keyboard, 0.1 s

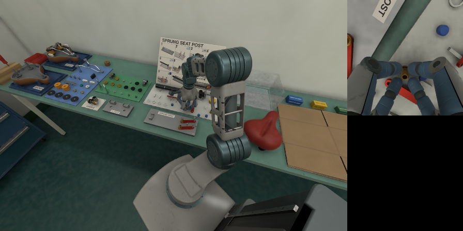R 79 649 572, 0 100 0, 46 0 89, 20, tips 0 -20 158, 19 0 157, 0 19 157, -20 0 158. Camera 1465, 0 79 61, 100 0 0

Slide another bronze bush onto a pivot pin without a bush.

> x1
